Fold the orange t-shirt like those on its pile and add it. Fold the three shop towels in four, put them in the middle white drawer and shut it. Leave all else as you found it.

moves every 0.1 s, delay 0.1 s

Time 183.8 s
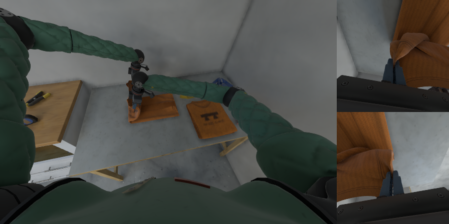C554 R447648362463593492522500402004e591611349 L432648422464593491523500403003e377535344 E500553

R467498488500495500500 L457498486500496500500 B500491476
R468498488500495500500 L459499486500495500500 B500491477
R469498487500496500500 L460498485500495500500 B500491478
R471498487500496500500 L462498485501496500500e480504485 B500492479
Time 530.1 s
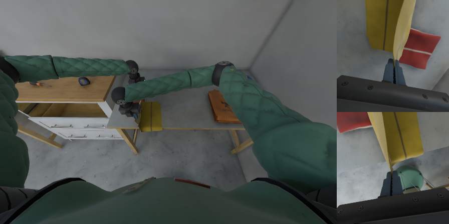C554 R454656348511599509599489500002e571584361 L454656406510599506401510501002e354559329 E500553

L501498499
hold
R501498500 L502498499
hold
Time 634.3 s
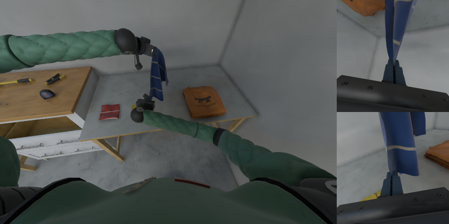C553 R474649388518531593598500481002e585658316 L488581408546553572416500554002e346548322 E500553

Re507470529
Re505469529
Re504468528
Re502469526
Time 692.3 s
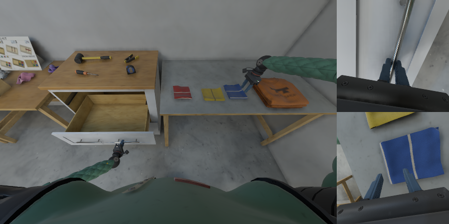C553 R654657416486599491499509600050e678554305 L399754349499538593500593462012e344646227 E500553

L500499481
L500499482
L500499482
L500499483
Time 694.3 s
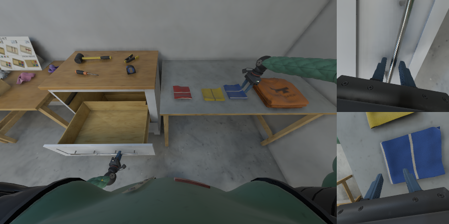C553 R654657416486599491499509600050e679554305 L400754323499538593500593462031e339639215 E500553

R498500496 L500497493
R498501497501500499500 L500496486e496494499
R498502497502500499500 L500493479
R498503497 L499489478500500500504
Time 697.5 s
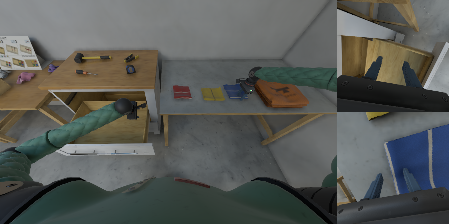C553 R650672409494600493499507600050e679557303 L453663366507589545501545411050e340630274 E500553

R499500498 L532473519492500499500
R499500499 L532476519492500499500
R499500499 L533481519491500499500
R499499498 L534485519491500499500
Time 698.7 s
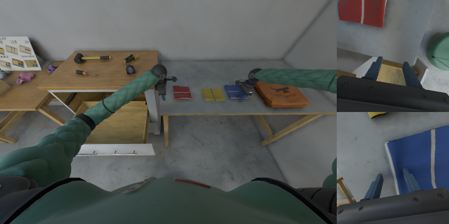C553 R649674406494600493499507600050e679557301 L498650392508599512500512401050e388636323 E500553

R500498493 L540504518494500500500e542488529
R500498493 L539504519494500500500e539479531
R499498493 L540505519495500500500e543484526
R499498492 L541507519495500500500
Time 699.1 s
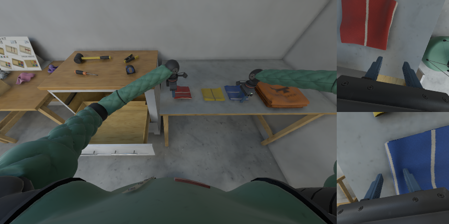C553 R649674404494600493499507600050e680557299 L516653401508600502501502400050e403628336 E500553

R499498492 L541509518494500500500
R499498493 L539510516495500500500
R499498495 L524506510497500500500
hold
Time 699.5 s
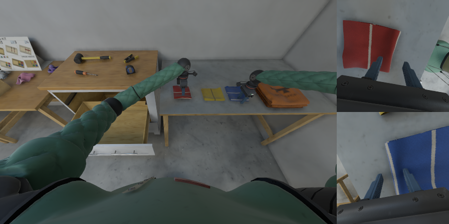C554 R649674401494600493499507600050e681557297 L534657408507599493500493400050e423626343 E500553

R498498498
hold
hold
hold
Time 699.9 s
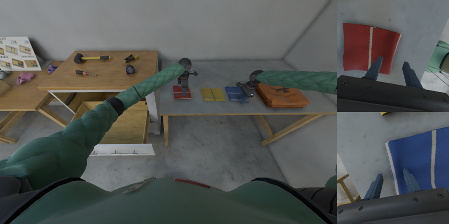C553 R649674401494600493499507600050e681556297 L534657409507599493501493400050e426625343 E500553

R500499500
R499499500 L500499498
hold
hold
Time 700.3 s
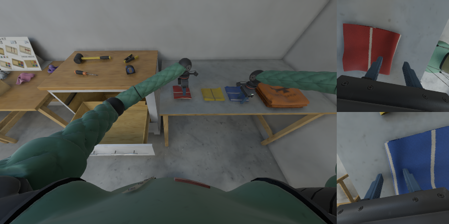C553 R649674401494600493499507600050e681557297 L534658408507599493501493400050e426626343 E500553

hold
R499499491 L498513500
R499499483e501501499 L498526500
R500499480e502501497 L499528500
R499499481e502502496 L499522500
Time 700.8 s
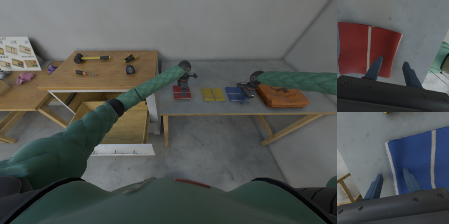C553 R649674398494600494499506600050e682556295 L534663409507599492501492400050e426628342 E500553

R499499483e501502498 L499516499
R499499486 L499511499
R498499487 L499508499
R499499487 L499506499
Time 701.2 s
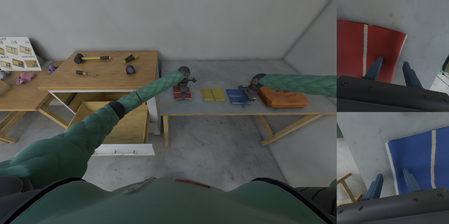C553 R649674392494600494499506600050e685555290 L534672409507599493501493400050e426631340 E500553

R500499487 L499502498
R499499486 L499500496
R499499484 L499500489
R499499482 L500499483
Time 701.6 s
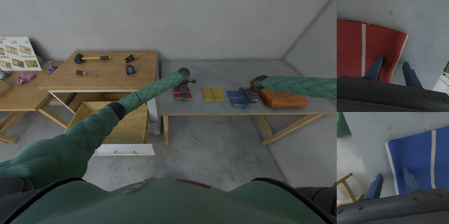C553 R649674387494600494499506600050e687556285 L534674408507599493501493400050e426632340 E500553

R500499483 L500499479
R499499484 L500499478
R499499485e501507497 L499500477
R499499487e501508497 L499499477
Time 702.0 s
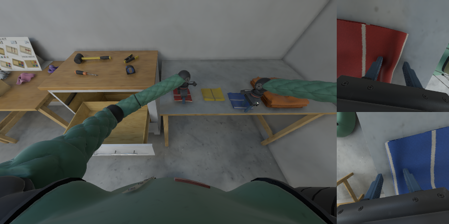C553 R649674381494600494499506600050e690556280 L534674401507600493501493400050e423634337 E500553

R499499487e501506497 L499499476
R500499488 L500500475
R499499488 L500499475
R499499488 L499499475
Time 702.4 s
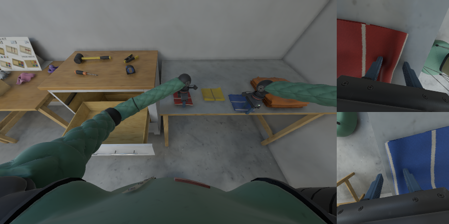C553 R649674376494600494499506600050e691558275 L534674391507600493501493400050e420638334 E500553

R500499489 L499499477
R499499490 L499500477
R499499490 L499499476
R499499490 L500499476
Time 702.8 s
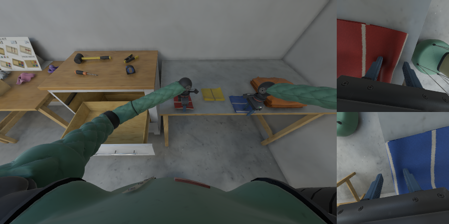C553 R649674372494600494499506600050e693558271 L534674381507600493501493400050e417641331 E500553

R499499491 L500499476
R499499491 L500499476
R499499491 L499499477
R499499492 L499499478
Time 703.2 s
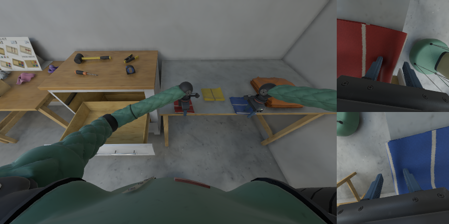C553 R649674368494600494499506600050e694558268 L534674371507600493501493400050e415644328 E500553

L499500486
hold
L499499499
hold
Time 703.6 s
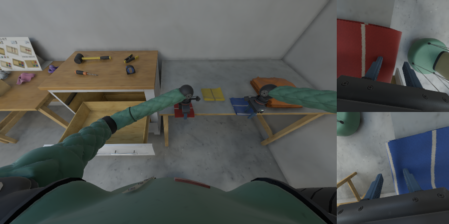C553 R649674367494600494499506600050e694558267 L534674366507599493501493400050e414646326 E500553

hold
hold
hold
R500499498506500499504 L500499499507500500503
R500500498513500499507 L500500499513500500507
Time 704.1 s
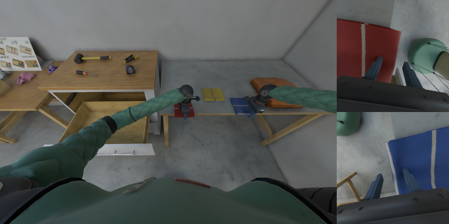C553 R649674367495600495499505600050e694558267 L534674366507600494501494400050e414646326 E500553

R499499497516500500500 L499499497516500500500
R499498498516500501508 L499498497516500500500
R499498500516500500500 L499499500516500500500
R499500501516500500500 L499501502515500500500
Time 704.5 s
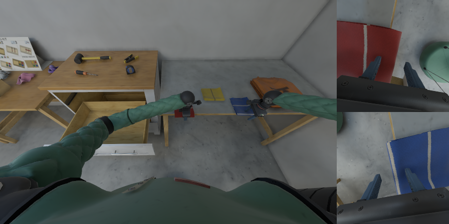C553 R649674366495598517499483598059e697559256 L534674365507598517501517402057e410645326 E500553

R499501502516500500500 L499502502516500500500
R499501502516500500500 L500501501516500500504
R499500501516500500500 L500501501516500500500
R500500501516500500503 L499501502516500500500
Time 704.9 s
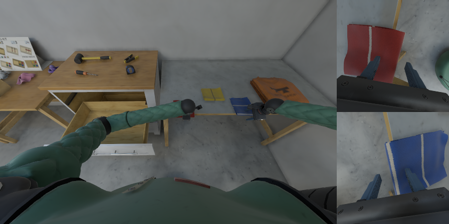C553 R649676367495592540499460592059e698560248 L534675366507591540500540408061e408645325 E500553

R499501502516500500500 L499501502516500500500
R499501502516500500500 L499501502516500500500e499499500
R499501502516500500500 L499502502515500500500
R499501503515500500497 L499502503515500500503
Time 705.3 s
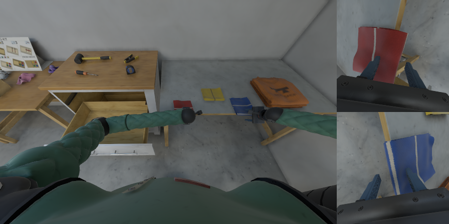C553 R649677369495579560499439580062e699561243 L534676368507579561500561421061e406645325 E500553

R499500504514499500500 L499501503514500500500
R499500504514499500500 L499500503513500500496
R499500503514500500496 L499501504513500500491
R499499504513500500500 L499501504513500500500e502500501
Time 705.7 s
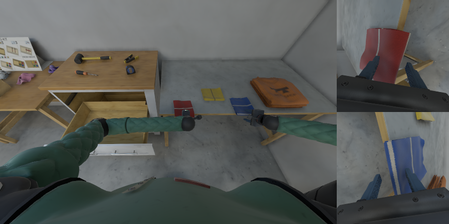C553 R649678371494565576499424565055e699562242 L534677370506565576500576435064e405646324 E500553

R498497505510500501487 L499498504510500500482e503498503
R498494505 L499496504505500500500
R499493502501500500491 L499494503501500499491
R499493500 L499494500
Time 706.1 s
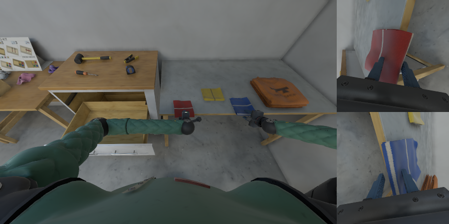C553 R649677373494556582500417556034e698563244 L534677372506556583500583444034e404645324 E500553

R499494498499500500492 L499494498499500500491
R500494498 L500495498
R500495498500500500490 L500495498499500500490
R499496498500500499490 L499496498500500500490
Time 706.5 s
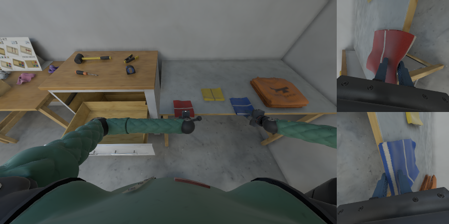C553 R649675373494557582500418557016e699562242 L534675372506557582501582443017e405645324 E500553

R499496498500500499494 L499497498500500500493
R499495498500500500500 L499497498
R499496498500500500493 L499497498500500500493
R499499497 L499499497
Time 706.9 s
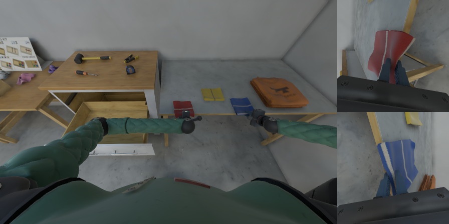C553 R649674372494557582499418557011e699562241 L534674371506557582500582443011e404645324 E500553

R499500497500500500495 L499500497500500500495
R499500498500500500495 L499500498500500500495
R499500498500500500495
R499499498500500500495 L499500499
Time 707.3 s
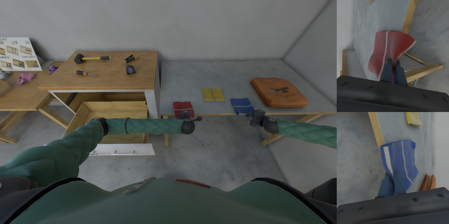C553 R649675371494557582499418557009e699562241 L534675370506557582500582443007e404645324 E500553

R500498499500500500495
hold
R499499499
hold
hold
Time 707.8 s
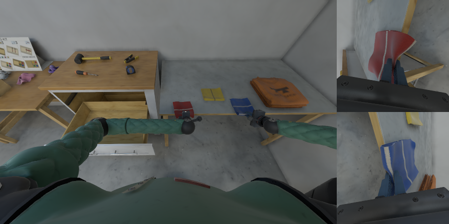C553 R649675371494557582499418557009e699562241 L534675371506557582500582443007e404645324 E500553

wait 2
R499495498 L499493500497500500500
R499493498 L499486501495500500500
R499492498 L499481502494500500500
R499494498 L499479504493500499500
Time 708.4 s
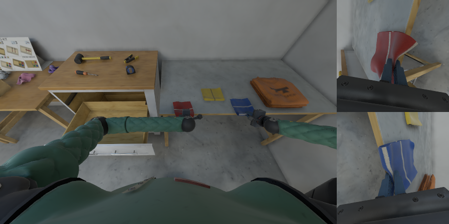C553 R649674371494557582499418557008e699562240 L534671371506561579500579439007e404644325 E500553

R500496498 L498476507492500499500e503489512
R500497499 L496474508490500500500e504486514
L495470511488500500500
L494468512488500500500
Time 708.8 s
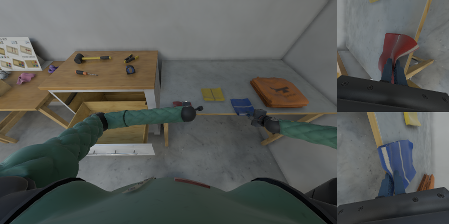C553 R649673371494557582499418557008e699561239 L533661374507571570500570429007e405640329 E500553

L492470510489500500500
L490469509489500500500
L484468508490499500500
L478467507491499501500
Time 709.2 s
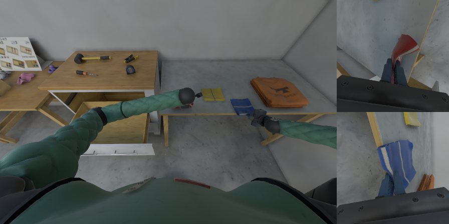C553 R649673370494557582499418557008e699561239 L529648379507582557501557418007e404634334 E500553

L471467506491500501500
L465471505492500500500
L462477503492499500500
L461484502492499501500
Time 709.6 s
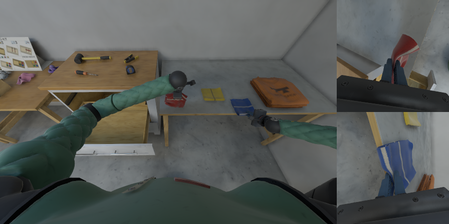C553 R649673370494557582499418557008e699561239 L516635382506589546501546411007e397627335 E500553

L459491500494499501500
L457498499
R499498499 L452501499499500502500
L450500499
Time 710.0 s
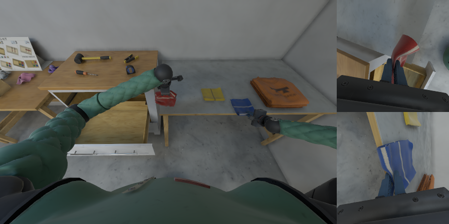C553 R649673370494557582499418557008e699561239 L499632382504592540501540408007e383624330 E500553

L448500498499499501500
L447502498499499501500
L444502499499499502500e458484474
L446502499
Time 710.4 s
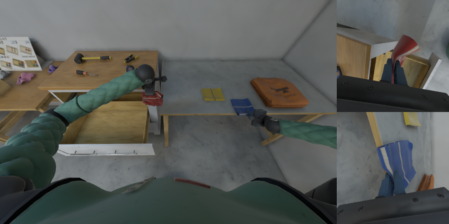C553 R649672371494557582499418557008e699561239 L476633382502592539501539408007e364620320 E500553

L445502499499499502500
L448503498
L449504499
L449506499
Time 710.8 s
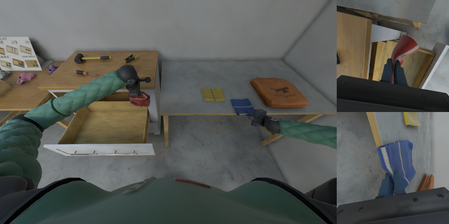C553 R650673371494557582499418557008e700561239 L454635382500593538501538407007e347612306 E500553

L448509499
L450511499
L449514500501500500500
L450516500
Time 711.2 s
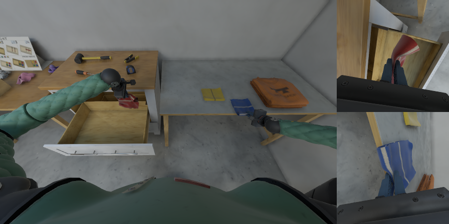C553 R650673371494557582499418557008e700561239 L432640382500592538501538408007e332605290 E500553

L451517500
L451518500
L450519501501500500500
L453519501
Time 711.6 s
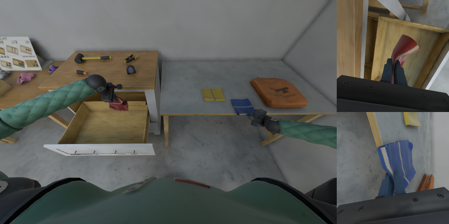C553 R650673371494557582499418557008e700561239 L411648383500592539501539408007e322596274 E500553

L452520501
L453519501501500500500
L454519500
L455517500
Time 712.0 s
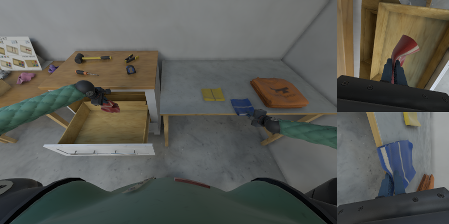C553 R650673371494557582499418557008e700561240 L391657384500592540501540408007e316588263 E500553

L457516502501499500500
L456516503
L459516502501500500500
L459515503502500500500
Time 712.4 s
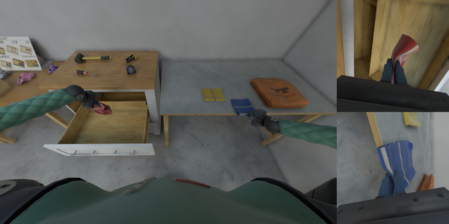C553 R650673371494557582499418557008e700561240 L372665385500591541501541409007e314583256 E500553

L460515504502500500500
L459515505
L460515506502500500500
L462515506
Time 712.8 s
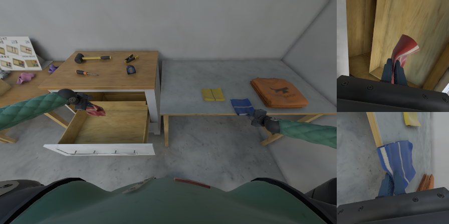C553 R650672371494557582499418557008e700561240 L354672387500590543501543410007e313580252 E500553

L462515507501500501500
L464515508501500501500e502505506
L464515508502500500500
L463514508
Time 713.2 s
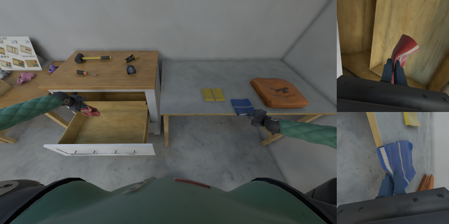C553 R650672371494557582499418557008e700561240 L338679391500589545501545411007e313580252 E500553

L464515508501500500500
L467514508502500501500
L480508504
L494502500
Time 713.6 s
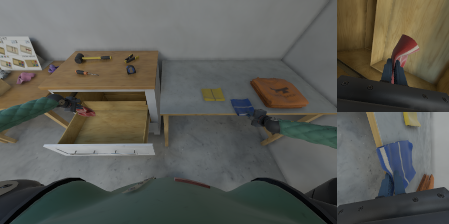C553 R650672371494557582499418557008e701561240 L323686395500588547501547412007e314583254 E500553

L500498499
hold
hold
hold
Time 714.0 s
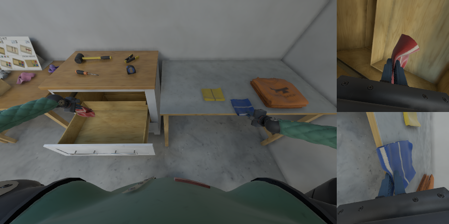C553 R650672371494557582499418557008e700561240 L323686395499588547500547412007e314584255 E500553

hold
L501498500
hold
L501498499
